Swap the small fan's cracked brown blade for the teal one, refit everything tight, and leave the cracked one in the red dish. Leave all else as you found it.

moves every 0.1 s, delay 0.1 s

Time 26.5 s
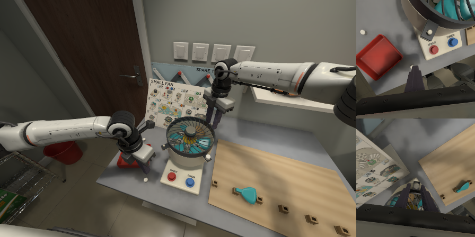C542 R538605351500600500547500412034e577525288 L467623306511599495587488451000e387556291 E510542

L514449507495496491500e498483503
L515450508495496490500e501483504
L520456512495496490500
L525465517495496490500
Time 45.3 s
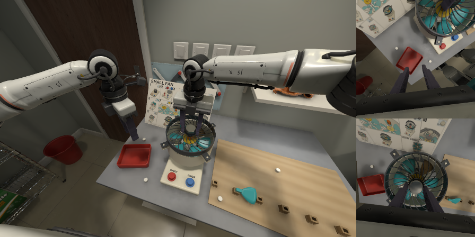C542 R512597335500600500596500471051e569518288 L454593327500600500569500428044e388542295 E510542

R525483495e523488491 L548506507e537499525
R538487492e533488488 L550505507
R546492492e540492485 L550506506500501499500
R549497490e541497483 L550506507
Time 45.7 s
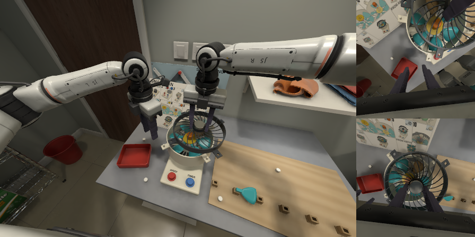C542 R522590333500600500596500471051e579513284 L474595330499600500569500428044e405542305 E510542

R550499490e539498481 L550506507
R551500490 L550506507
R551500490 L548506507501501500500
R550500491 L544505506
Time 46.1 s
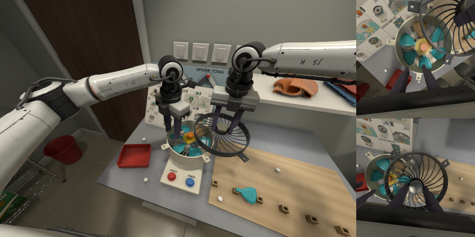C542 R544589329500600500596500471051e597512276 L496598333500600499569500427044e425543312 E510542

R549501491 L533504504
R546505491e526504477 L521502503501500499500
R535516493e519508484 L509501502
R522529496e512512492 L502500501
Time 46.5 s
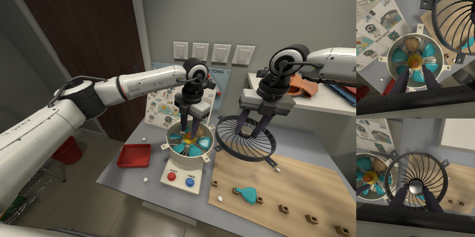C542 R566591325500600500596500471051e611515265 L511600335499600500568500427044e440542313 E510542

R512541498e506516500
R505548499e503520504
R502551499e500522507
R502551499e499522507
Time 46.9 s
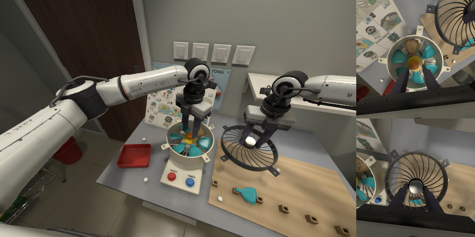C542 R573607324500600500596500471051e614522264 L511600336500600500568500427044e440542313 E510542

R502549500e498522507
R502546500e497522507
R502538500e497517505
R501528500
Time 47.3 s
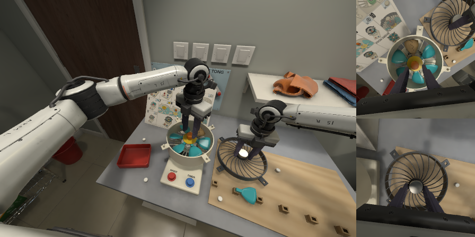C542 R574630324500600499596500471051e613532268 L511600336500600500568500427044e440543313 E510542

R501516500
R500507500500500500519
R500502500
hold
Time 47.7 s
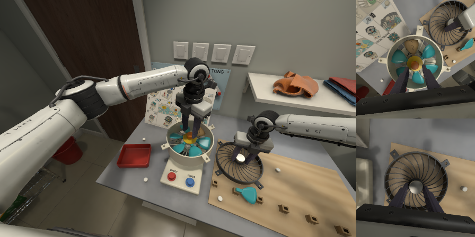C542 R574638324500600500596500471051e612536269 L511600336500600500568500427044e440542313 E510542

hold
hold
hold
hold
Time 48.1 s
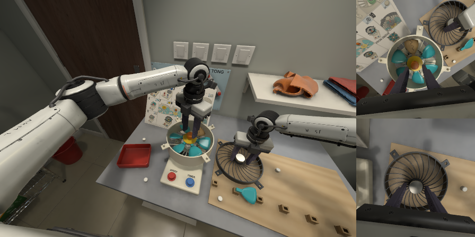C542 R574638324500600500596500471069e612536269 L511600336500600500568500427044e440542313 E510542

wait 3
L501504502
L502508503
L502513503
L502515503
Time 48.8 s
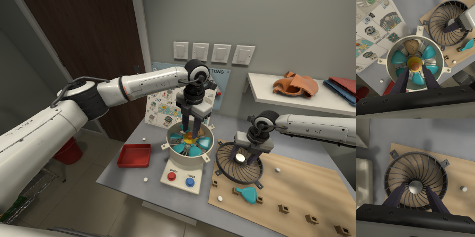C542 R574638324500600500596500471069e612536269 L512602336500600500568500427044e441543313 E510542

L501513502
L500508501
hold
hold
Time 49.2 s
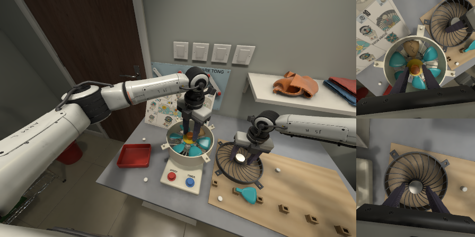C542 R574638324500600500596500471069e612536269 L512607337500600500568500427044e441546313 E510542

L500500500500500500460
L500500500500500500460
L500500500500500500460
L500500501500500500460
hold
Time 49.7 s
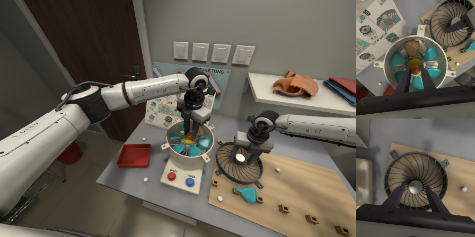C542 R574638324500600500596500471069e612536269 L512607337500600500568500427029e441546313 E510542

hold
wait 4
R500496500 L501500500500477500500
R500488500500501500475 L501500500500455500500
R500477500500504500500 L501500500500447499500
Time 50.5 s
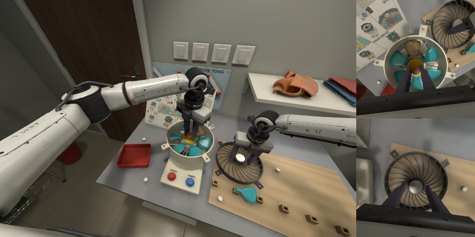C542 R574637324500600500596500471070e612535269 L512607337500600500577500437029e442546313 E510542

R499470499500507500500 L500500500500446499500
R498468499500512500500 L500500500500446499500
R497469499500516500500 L500500500500446499500
R498469499500517500500e501484496 L500500500500446500500
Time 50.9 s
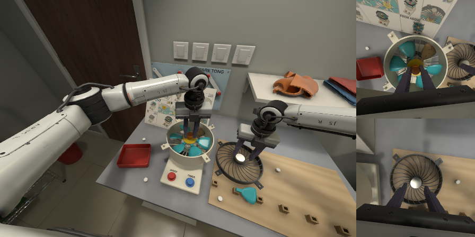C542 R574625323500600500592500460046e614530266 L512607337500600500599500513029e442547313 E510542

R497470499499518500500e500483496 L500500500500446500500e500507499
R496470499499518500500e499484497 L500500500501446500500
R495470499500518500500e499486497 L500500500501446500500
R494470498500518500500e499485496 L500500500501446500500
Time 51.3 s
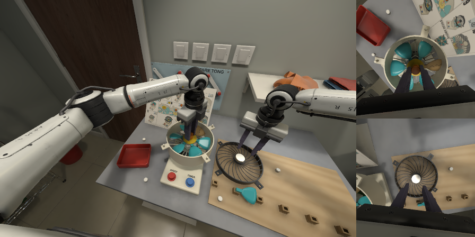C542 R572612323500600500578500437044e614523264 L512607337500600500558500581029e442549312 E510542

R494471497500517500500e498484496 L500500500501447500500
R493472498500517500500 L500500500501447500500
R493474498499516500500 L500500500501446500500
R495480499499511500500 L500500500500446500500
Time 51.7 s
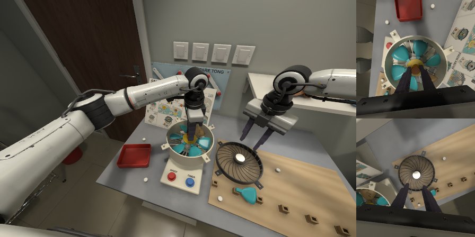C542 R569599322500600501558500418044e613516263 L512607337500600500481500598029e442551312 E510542

R497488499500507500500 L500500500500446500500
R499495499 L500500500500446500500
R500499500500501501500 L500500499500447500500
L500500499500447500500e500497501
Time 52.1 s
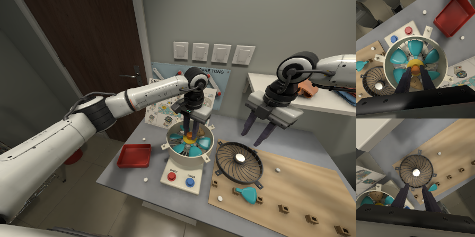C542 R568593322500600500547500412044e613513262 L512607337500600500415500552029e443553312 E510542

R500500500500500500500 L500500499500446500500
L500500499500446500500
L500500499500446500500
L500500499500446500500e501497501
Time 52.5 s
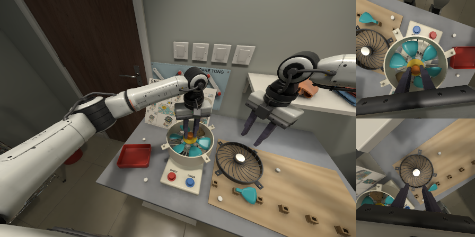C542 R568593322500600500547500412044e613513262 L512607337500600500403500474029e442553312 E510542

L500500499500447500500
L501500499500447500500
L501500499500450500511
L501500499500469500500
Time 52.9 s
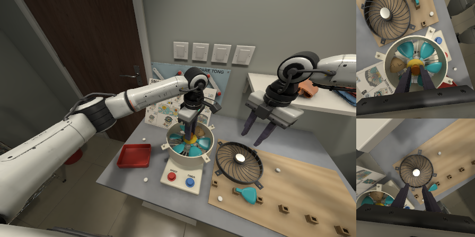C542 R568593322500600500547500412044e613513262 L512607337500600500453500412029e443554312 E510542

L501500500500489500500
hold
L499500500500504500500
L499500500500523500500
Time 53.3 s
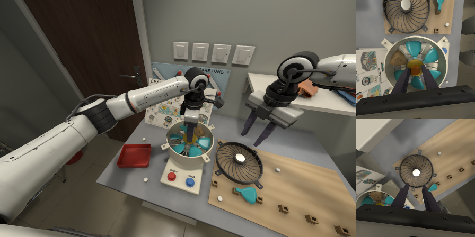C542 R568593322500600500547500412044e613514262 L512607337500600500480500402040e443555311 E510542

L500500501500543500500
L500500501500552500500
L500500500500554500500
L500500500500554500500
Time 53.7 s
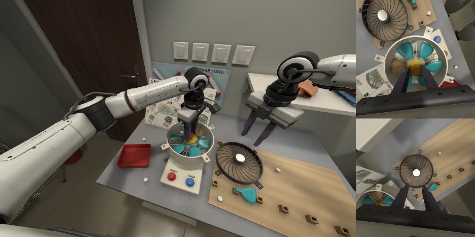C542 R568593322500600500547500412044e613514262 L512607337500600500432500427040e442553312 E510542

L500500500500553500500
L500500500500553500500
L500500500500554500500
L500499500500554500500
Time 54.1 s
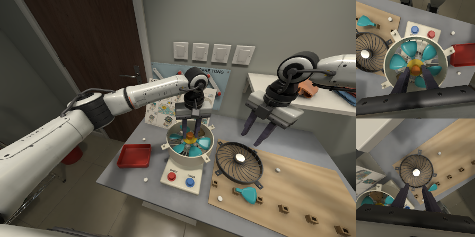C542 R568593322500600500547500412044e613514262 L512607337500600500400500500040e442550312 E510542

L500500500500554500500
L500500500500553500500
L500500500500553500500
L500500500500554500500
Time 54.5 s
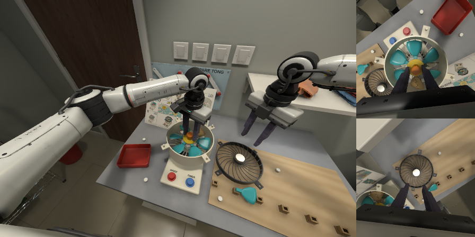C542 R568593322500600500547500412044e613514262 L512607337500600500432500573040e442548313 E510542

L500500500500554500500
L500500500500553500500
L500500500500553500500
L500500500500554500500
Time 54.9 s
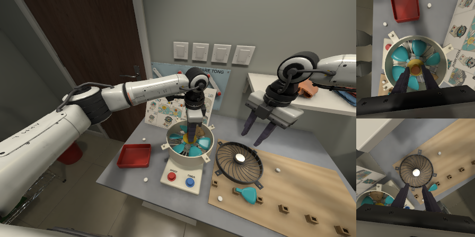C542 R568593322500600500547500412044e613514262 L512607337500600500506500600040e441546313 E510542

L500500500500554500500
L500500500500554500500
L500500500500554500500
L500500500500553500500
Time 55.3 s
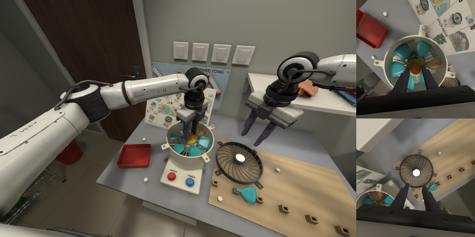C542 R568593322500600500547500412044e613514262 L512607337500600500578500563040e441545313 E510542

L500500500500553500500
L500500500500554501500
L500500500500554501500
L500500500500554500500
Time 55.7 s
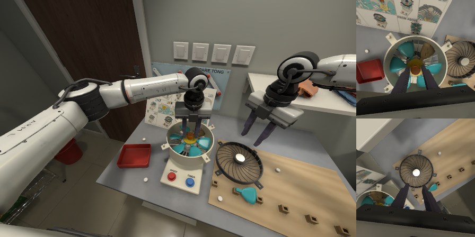C542 R568593322500600500547500412044e613514262 L512607337500600500599500487040e441543313 E510542

L500500500500550500500
L500500500500531500500
hold
hold
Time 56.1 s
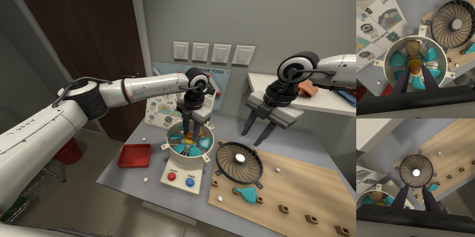C542 R568593322500600500547500412044e613514262 L512607337500600500569500428040e441543313 E510542

L500500500500500500460
hold
hold
L500500500
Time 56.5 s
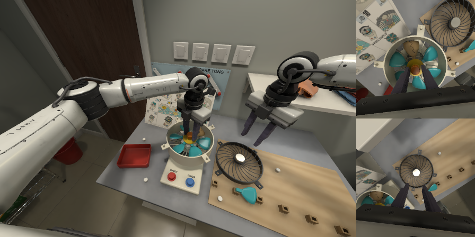C542 R568593322500600500547500412044e613514262 L512607337500600500568500427030e441543313 E510542

hold
hold
L500500500500477500500
L500500500500454500500
L500499500500447500500
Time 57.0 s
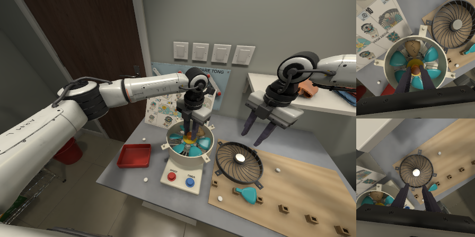C542 R568593322500600500547500412044e613514262 L512607337500600500577500437029e441543313 E510542

L500499500500447500500e502505500
L500500500500446500500
L500500500500446500500
L500500500500446500500
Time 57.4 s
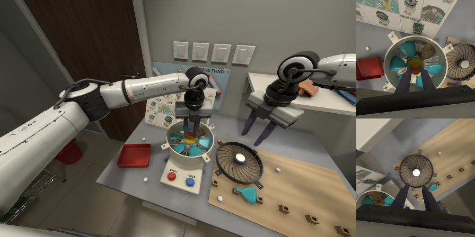C542 R568592322500600500547500412044e613513262 L512607337500600500599500513029e441544313 E510542

L500500500500446500500
L500500500500446500500
L500500500500446500500
L500500500500447500500
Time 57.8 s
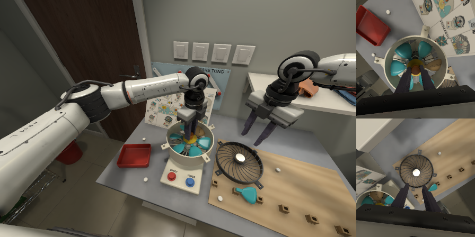C542 R568592322500600500547500412044e613513262 L512607337500600500558500581029e441545313 E510542

L500500500500447500500
L500500500500446500500
L500499500500446500500
L500499500500446500500
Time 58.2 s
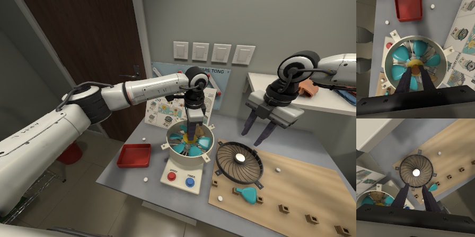C542 R568592322500600500547500412044e613513262 L512607337500600500480500598029e442546313 E510542

L500499500500446500500e501507499
L500500500500446500500
L500500500500446500500
L500500500500447500500
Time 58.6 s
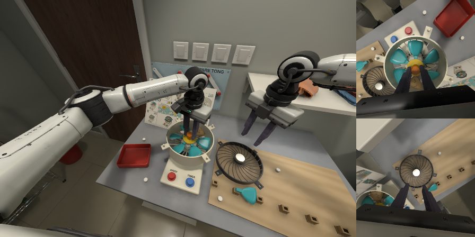C542 R568592322500600500547500412044e613513262 L512607337500600500415500552029e442549312 E510542

L500500500500447500500
L500500500500446500500
L500500500500446500500
L500500500500446500500
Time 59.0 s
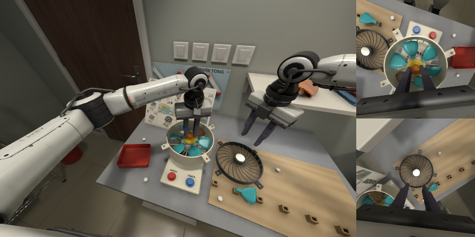C542 R568593322500600500547500412044e613513262 L512607337500600500403500474029e442550312 E510542

L500500500500446500500
L500499500500447500500
L500499500500450500511
L500500500500469500500
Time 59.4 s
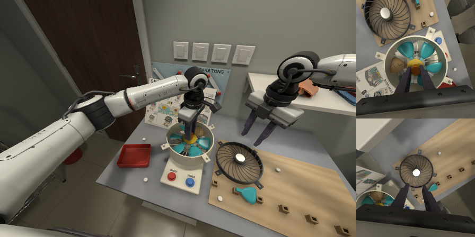C542 R568593322500600500547500412044e613513262 L512607337500600500453500412029e442552312 E510542

L500500500500489500500
hold
hold
hold
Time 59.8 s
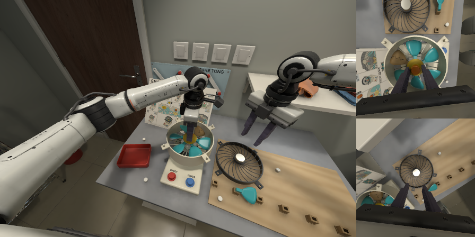C542 R568593322500600500547500412044e613513262 L512607337500600500480500402040e443553312 E510542

L500500500500504500500
L500500500500523500500
L500500500500543500500
L500500500500552500500
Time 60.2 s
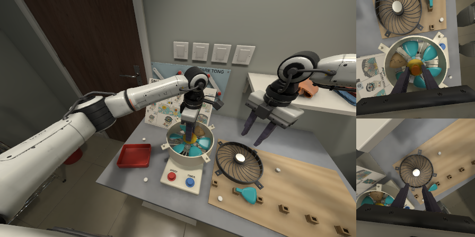C542 R568593322500600500547500412044e613513262 L512607337500600500457500410040e442553312 E510542

L500500500500554500500
L500499500500554500500
L500500500500553500500
L500500500500553500500
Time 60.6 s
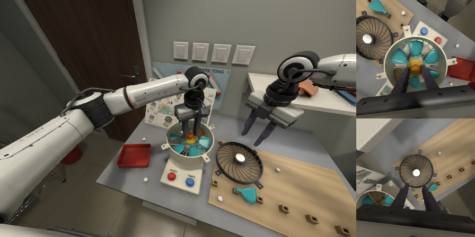C542 R568593322500600500547500412044e613513262 L512607337500600500405500470040e442550312 E510542

L500500500500554500500
L500500500500554500500
L500500500500554500500
L500500500500553500500
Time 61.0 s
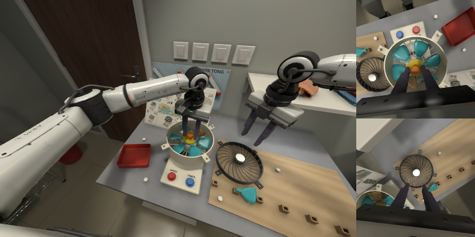C542 R568593322500600500547500412044e613513262 L512607337500600500413500549040e442548313 E510542

L500500500500553500500
L500500500500554500500
L500500500500554500500
L500500500500554500500
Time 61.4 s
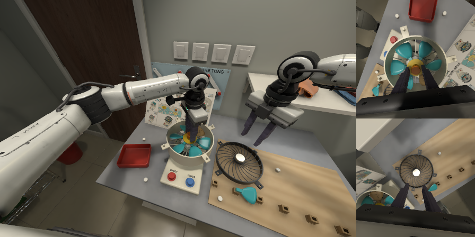C542 R568593322500600500547500412044e613513262 L512607337500600500476500597040e442546313 E510542

L500499500500553500500
L500499500500553500500
L500500500500554500500
L500501500499554500500
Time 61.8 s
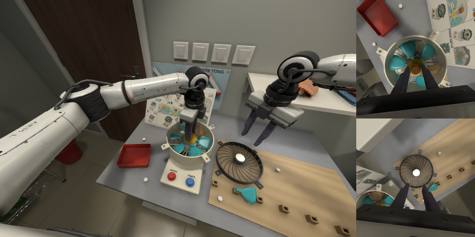C542 R568593322500600500547500412044e613513262 L512607337500600501555500584040e441545313 E510542

L500500500499554500500
L500500500500554500500
L500500500500553500500
L500500500500553500500
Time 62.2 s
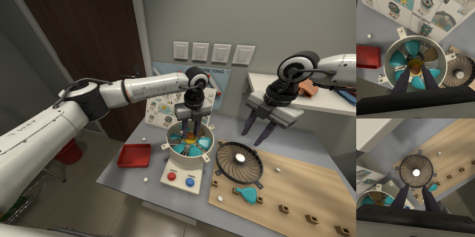C542 R568593322500600500547500412044e613513262 L512607337500600500599500517040e441544313 E510542

L500500500500554500500
L500500500500554500500
L500500500500550500500
L500500500500531500500
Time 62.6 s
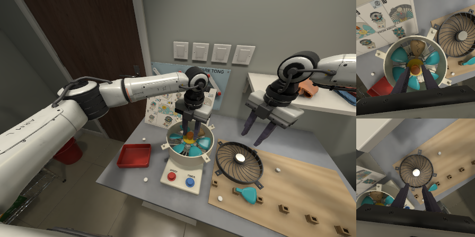C542 R568593322500600500547500412044e613513262 L512607337500600500580500440040e441543313 E510542

hold
hold
L500500500501500500460
hold
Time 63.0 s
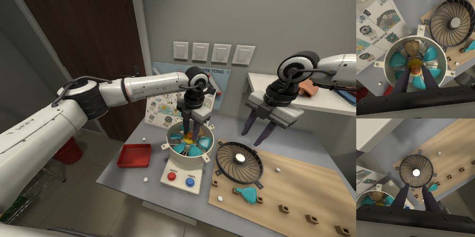C542 R568593322500600500547500412044e613513262 L512607337500600500568500427040e441542313 E510542

hold
hold
hold
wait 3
L500500500499477500500
